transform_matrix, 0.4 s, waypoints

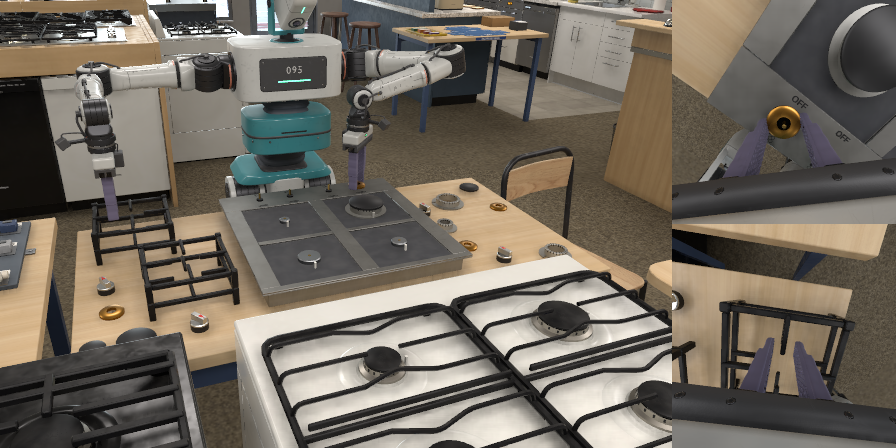R 370 -544 896, 0 0 -100, -100 -2 0, 30. L 303 146 867, 0 0 -100, 74 -67 0, 48. Base. Camera 1798 -459 1529, -84 30 -45, 33 94 2
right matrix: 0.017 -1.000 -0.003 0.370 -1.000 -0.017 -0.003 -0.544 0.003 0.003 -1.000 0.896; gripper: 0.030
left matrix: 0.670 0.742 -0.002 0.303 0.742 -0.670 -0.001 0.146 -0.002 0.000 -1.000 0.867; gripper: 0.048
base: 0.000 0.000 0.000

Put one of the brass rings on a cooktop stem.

right matrix: 0.017 -1.000 -0.001 0.370 -1.000 -0.017 -0.003 -0.543 0.003 0.001 -1.000 0.884
left matrix: 0.670 0.743 -0.002 0.304 0.743 -0.670 -0.001 0.146 -0.002 -0.001 -1.000 0.861; gripper: 0.038
